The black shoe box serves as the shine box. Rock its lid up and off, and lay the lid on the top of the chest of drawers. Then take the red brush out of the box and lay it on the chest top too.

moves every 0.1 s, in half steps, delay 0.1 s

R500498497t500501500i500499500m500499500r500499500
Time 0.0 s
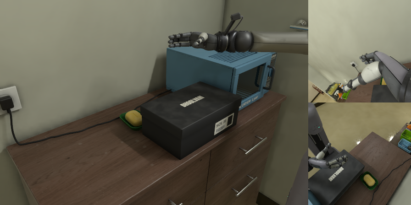C528 R524549443426500433433500574081t513490603i518589604m503590605r489590602e638551421

R503504492494506497500t500509501i500491501m500491500r500491500
R509512483483518491500t500511501i500486501m500488500r500488500
R516518477475526488500t500513501i500488501m500488500r500489500
R519520471471532486500t500505500i500495500m500495500r500495500
R519522471469532485500t500504500i500498500m500495500r500496500
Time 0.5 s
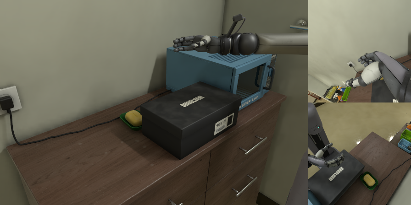C528 R525551441419497441441511580061t513502605i518575606m503577605r490578602e641550419

R519524471469532485500t500511500i500494500r500497500
R516522474471530486500t500502500i500499500
R513518479476526489500t500512500i500494500m500496500
R512514483481522491500t500496500i500502500m500499500e518494484
R510516485481522491500m500501500e520522501
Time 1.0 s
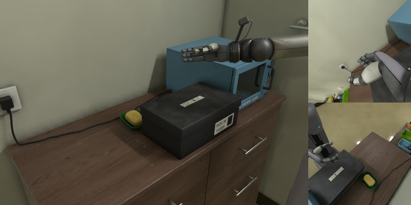C528 R529556436408495461462533586047t513511605i518570606m503572605r490574602e648545411

R513522479475524488500e525546512
R516526474471528486500e522554518
R521528472469530485500e515550516
R519526474471532486500e507536513
R521528475471534486500e501522510
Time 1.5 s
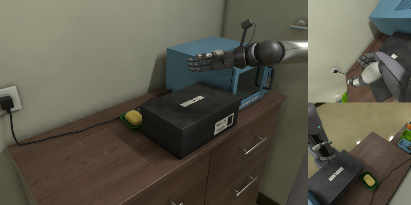C528 R532561433402498481483552583056t513505605i518573606m503574605r490574602e653553413

R519528477469534488500e494514511
R519528477469534488500e491506511
R519528477469534488500e487502512
R521530478469534488500e481498512
R521530478468534489500e483490508
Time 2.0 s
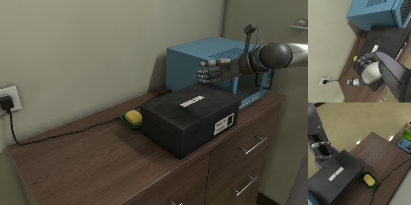C528 R537567429400506506508571570056t513505605i518573606m503574605r490574602e651556416

R519532479468534489500e483482505
R519532479469534490500
R520534481469534490500
R522534482468534489500
R522536482468534489500
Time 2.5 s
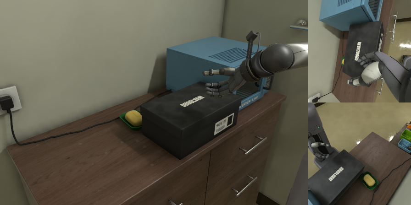C528 R542575425406517528529583547056t513505605i518573606m503574605r490574602e647552417

R523536484468534489500
R523538484468532492500
R523540487468532492500
R524542488468532492500
R526542490468534492500
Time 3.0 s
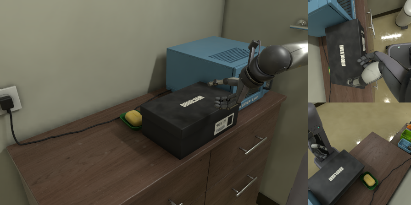C528 R548584423416532544543589516056t513505605i518573606m503574605r490574602e644548416

R524544491466532493500
R526546492466532493500
R528550495463532493500
R530552497463530493500
R531554498463530496500
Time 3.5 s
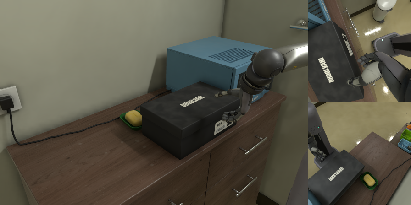C528 R554595422431549553548586482056t513505605i518573606m503574605r490574602e642549417

R528550498466526496500
R518534499479518498500
hold
hold
hold
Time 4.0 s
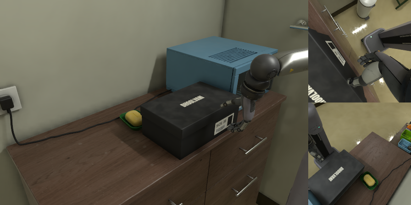C528 R559603422439560552545580461056t513505605i518573606m503574605r490574602e645554419

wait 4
R497498497
hold
hold
R499498499
hold
hold
R487506512505508506500
R477516525511514512500
R471524530515518516500
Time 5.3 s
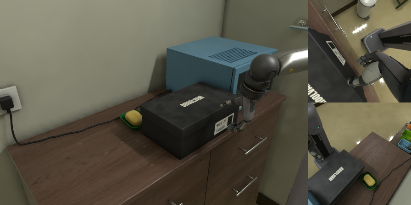C528 R559603422439559553544581461056t513505605i518573606m503574605r490574602e644553419

R469526529516516518500
R472522523518514516500
R477516519515510513500
R481510515514506512500
R487506512510502510500
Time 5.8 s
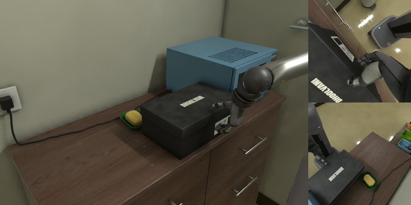C528 R552607429440544567529590467056t513505605i518573606m503574605r490574602e639552421

hold
R497500503503500503500
hold
hold
hold
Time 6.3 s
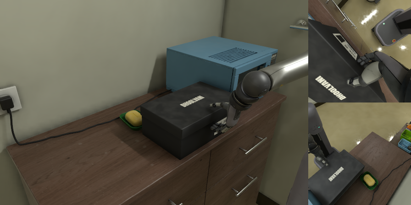C528 R551608431439539569526592470056t513505605i518573606m503574605r490574602e639553421

Rt500504500i500497500m500495500r500495500
hold
Ri500497500m500495500r500495500
Rt500504500i500496500m500495500r500495500
Ri500496500m500495500r500495500
Rt500504500i500496500m500495500r500495500
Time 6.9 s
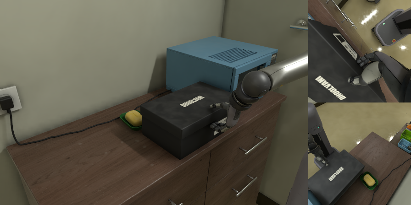C528 R551608431439539569526592470045t513510605i518569606m503567605r490567602e639553421

Rt500504500i500495500m500495500r500495500
Rt500504500i500495500m500495500r500495500
Rt500501500i500494500m500494500r500495500
Rt500499500i500494500r500495500
Ri500493499m500494499r500495500
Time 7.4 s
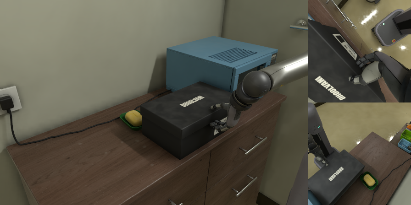C528 R551608431439539569526592470037t513512605i518561606m503562606r490560602e639553421

Ri500499499m500493499r500500499
Rm500493499
Rt500502500i500498500m500499500r500499500
Rt501518497i500489498m500495498r500499500
Rt503533491i499481495m500490496r500497499
Rt504541483i499475490m501486494r500494499
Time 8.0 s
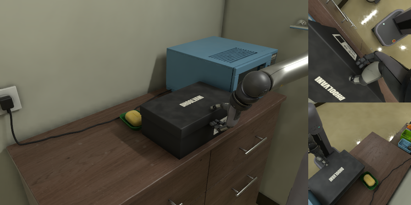C528 R551608431439539569526592470033t513514605i518559605m503560606r490558602e639553421

Rt504539484r500495499
Rt504536485i500478492m501486496
R497502500t504537485i500478492r500497500
Rt504537484i499477491m500485495
Rt503538483r500497500
Rt504539482i499477490r500497499
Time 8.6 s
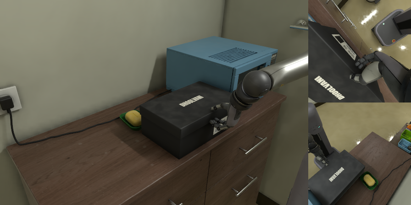C528 R552608430439539569526592470027t513517604i515555605m503558605r489552601e639553421

hold
hold
R497498503
R497494503499502499500
R497488503497502497500
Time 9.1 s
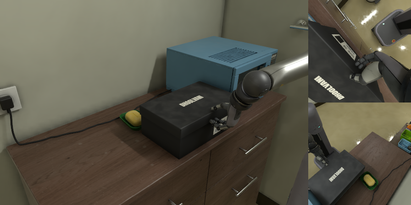C528 R551608430439539569526592470026t514517604i519555605m504558605r489550600e639553421

R499484501
R497478500
R500474497504500502500
R500472497t503538483i497476489m500483493r501498500
R500472500504500502500
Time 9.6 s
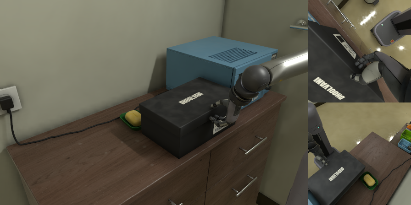C528 R551604431439541568527591469026t512519604i520556606m504559606r489550601e640551420

R500464500
R499458499503502503500
R499452499
R499452499
R500466500
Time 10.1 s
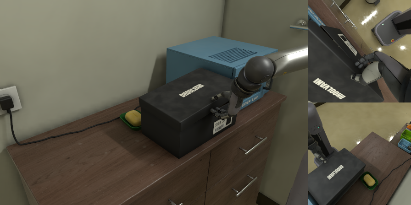C528 R551597431439539569526592471026t511519604i519556606m504559607r490550601e641550419

Rt506537483i497475489r500498500
R499494499
hold
hold
hold
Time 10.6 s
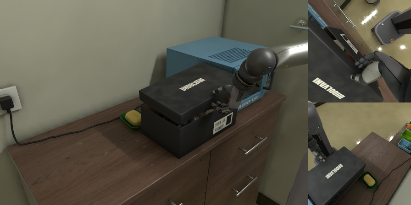C528 R551592431439539569525592471026t512518604i520556606m505559606r490550601e641549418

R484494482500500503500
R464488465497500503500t507538483m499482492
R442490444494498505500
R425496431491496505500
R415502426491496505500
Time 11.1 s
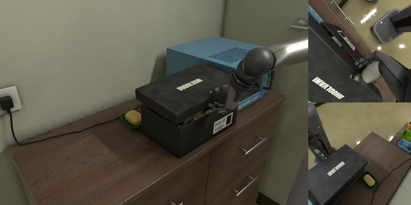C528 R546591426438539569524592469026t513518604i521556606m505559606r490549601e636544418

R406504429491496505500
R399504436493496504500
R390502444e383476489
R383502454497496503500e377486483
R376502458499496501500
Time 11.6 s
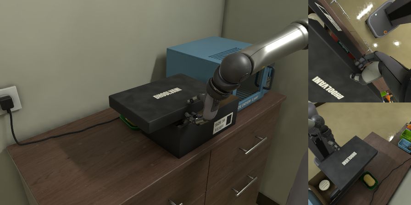C528 R526592412436541565522591465026t514518604i521556606m505558606r490548601e613535415

R374500462
R373500463501496501500
R371500464501494501500
R371500464
R372500466
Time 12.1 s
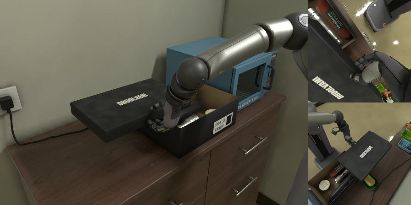C528 R499592404434541563523591464026t514518604i521556606m505558606r490548601e587535409

R374500467501496501500i496474488r500499500
R381506469
R392516472501496501500
R421540480500498500500
R451564488499498499500
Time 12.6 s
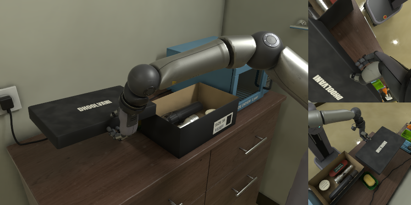C528 R470595396433541561524591465026t515518604i519556606m503558606r490547600e561547394

R477586496
R492600500499498499500
R500604500499500499500
R501602499497500497500
R501582499
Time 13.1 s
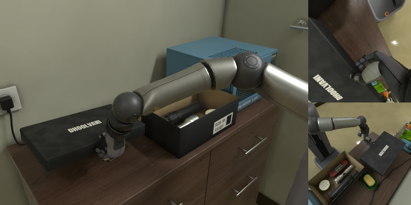C528 R466612395433543560525590464026t515518604i519556606m503558606r490547600e556556394

R500562500
R501538499
R501524499
R501512499
hold
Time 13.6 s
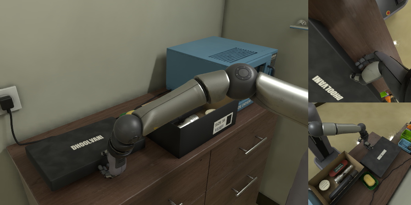C528 R466625395433544560526589463026t514518604i519556606m504558607r490548601e554562394

hold
Rt503530490i498480492m500487494
R501498499t501511498i499493498m500495498
R503496497494500497500t500499500i500501500m500501500r500501500
R506494495492500494500t501498500i501503500m500503500r500503500
R509490492490500490500t501498500i501504500m500504500r500504500
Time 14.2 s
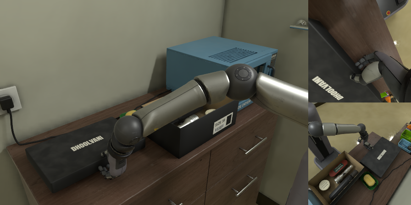C528 R466626395434546559527589462029t513516605i518556606m504559607r490548601e554562394

R513484488490498490500t501497500i500505500m500505500r500505500
R518476484489500488500t500494500i499508500m500507499r500511501
R519470482489500488500t499497500m500504499r500512501
R516476485i499504500m500502499r500511501
Rt499501500
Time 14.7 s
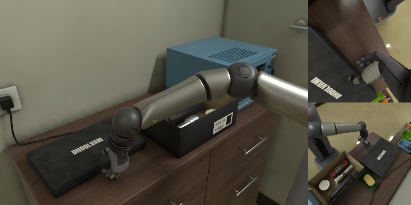C528 R469623392437554556533583456041t514512605i518565606m503566606r490559602e555561395

hold
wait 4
R503500500
hold
hold
R501498499
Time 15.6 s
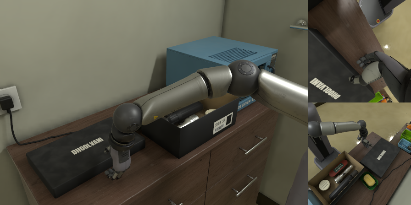C528 R470621392438556555535582455041t513512605i518566606m503566606r490565602e555560395

hold
hold
R507466504506486495500t500502500i500499500m500499500r500496500
R512436510512474489500t501512498i500493499m500496499
R521422516517464486500t500504500i500496500m500496500
R525432518519462485500t500510498i500494499m500496499
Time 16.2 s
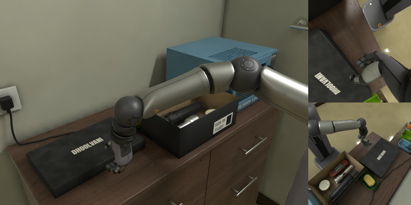C528 R471615393435556551542583462032t513518604i518562605m503564605r490562602e557558396

R528448521522460485500t502522493i499487497m500492498
R527458524522460485500t500504500i500497500m500498500
R530464524520460484500t499491502i500504501
R532468525520462484500
R532474525520462484500
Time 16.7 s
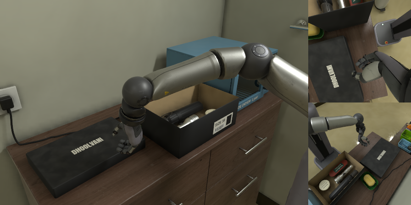C528 R477605397428557539558581490023t513523604i517558605m503560605r490562602e562551399

R530476524520462484500m500501500
R530478524520460484500t500499500
R530480524520460484500
R532482522520460484500
R532484522519462482500
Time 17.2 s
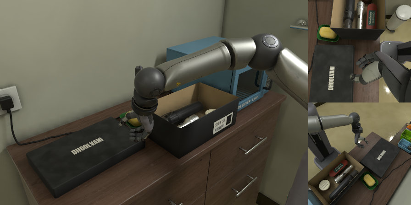C528 R483600402425561526566572520030t512518604i517560605m503561605r490562602e569546403

R532484522519462482500
R530486521519462482500
R530486521520462484500
R530486521520462484500
R529488519519460482500
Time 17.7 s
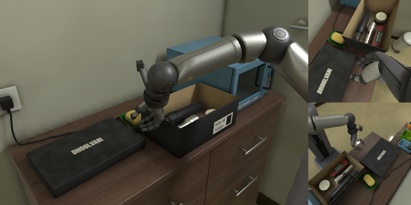C528 R490597407427567514564559549030t512518604i517560605m503561605r490562602e575543407

R529490519519460482500
R529490519519460482500
R529490519519462482500
R528490518519462482500
R528490518519462482500
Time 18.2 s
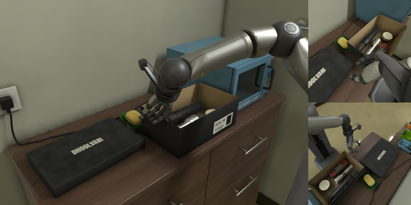C528 R496595411434575504553542574030t512518604i517560605m503561605r490562602e582540410

R528494515519460482500
R528494515519460482500
R528494515519460482500
R528494515518460481500
R526494514518460481500
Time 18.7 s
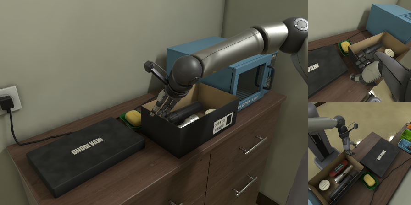C528 R503594415445583497532525592030t512518604i517560605m503561605r490562602e590538413

R525494515516462482500
R526496514518462484500
R526498514518460484500
R525498512519460482500
R524496511519460482500
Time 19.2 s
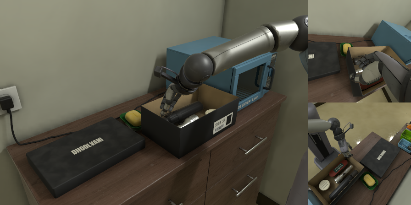C528 R509594418458590494505509599030t512518604i517560605m503561605r490562602e597538415

R524498511518460481500
R524498511516460482500
R522500509516460482500
R522502509518460484500
R522504506518460484500
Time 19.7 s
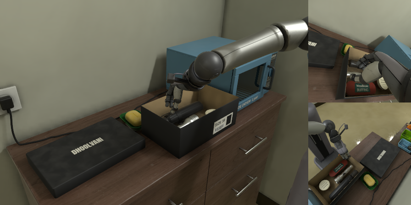C528 R514594421472596495476498597030t512518604i517560605m503561605r490562602e605538417

R522504506516460482500
R520506506516460482500
R520508506516460482500
R517514503518460484500
R513516502516462485500
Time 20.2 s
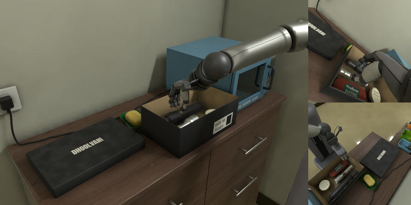C528 R520596423486599502445491583030t512518604i517560605m503561605r490562602e612539419

R508514500512472489500
hold
hold
hold
hold
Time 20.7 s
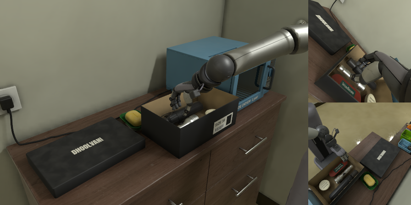C528 R521598424490599505435489575030t512518604i517560605m503561605r490562602e614540419

hold
hold
R497498497
hold
R497498497
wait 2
R492534488492502494500
R484568480485504490500
R477596472479506487500
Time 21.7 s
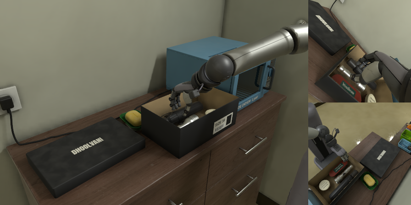C528 R521599423491599505435491575030t512518604i517560605m503561605r490562602e613540419

R476600471478506485500
R482588478482504487500
R491574484488502490500
R497556491
R499542496
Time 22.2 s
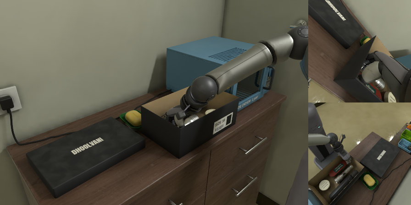C528 R517619418501600491437508577030t512518604i517560605m503561605r490562602e601546421

R500524500
R500514506501502501500
R500504514504504504500
R498500518508506506500
R496498523510506507500
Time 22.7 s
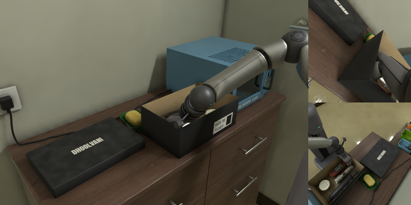C528 R517625419501600490438508578030t513518604i517560605m503561605r490562602e599548422

R495496524510508507500
R495498524508508506500
R495498521507508504500
R497500514
hold
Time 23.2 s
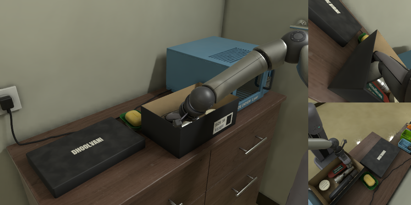C528 R516624425495600497443500582030t513518604i517560605m504560605r490562602e599548422

Rm500501501
hold
hold
R500488497t500491500i500509500m499511500r499508500e504500502
R500476497t500488500i500513500m499518500r499512500e508496500
R511472503500500497500t500489500
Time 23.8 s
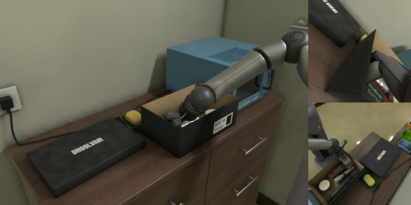C528 R516623425495600497443499582039t513514604i518565605m503566605r490566602e599548423

R527476508499502496500m500506500
R536484513497504494500m501499500
R541490514496504493500m501497500
R542494516496504493500
R542496516496504490500
